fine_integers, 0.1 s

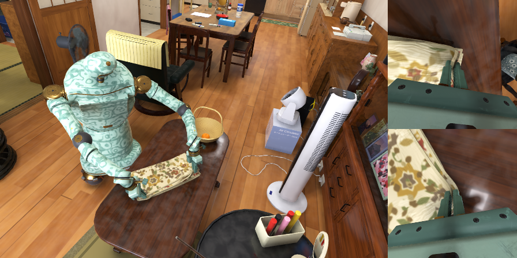R 722 86 497, 4 46 -89, 97 -22 -7, 6. L 660 424 502, 22 2 -98, 97 11 22, 7. Camera 1501 -81 1598, -69 38 -62, 42 90 9
72242,8609,49736,-21648,-17044,-4675,628,65975,42444,50180,19849,22262,2453,699

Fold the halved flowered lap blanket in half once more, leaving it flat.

72297,8519,49452,-21700,-17072,-4680,7,66000,42479,50149,19828,22241,2544,684
